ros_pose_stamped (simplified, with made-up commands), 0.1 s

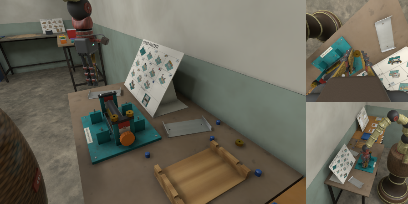R 395 374 158, 0 1 -100, 50 87 1, 23. Base. Camera 388 -384 433, 30 82 -49, 93 -36 -3
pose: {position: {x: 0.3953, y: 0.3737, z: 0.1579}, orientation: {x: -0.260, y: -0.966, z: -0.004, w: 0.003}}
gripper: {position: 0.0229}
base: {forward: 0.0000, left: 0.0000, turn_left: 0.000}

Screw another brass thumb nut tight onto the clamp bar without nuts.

pose: {position: {x: 0.4258, y: 0.3423, z: 0.1661}, orientation: {x: -0.053, y: -0.999, z: -0.001, w: -0.002}}
gripper: {position: 0.0144}
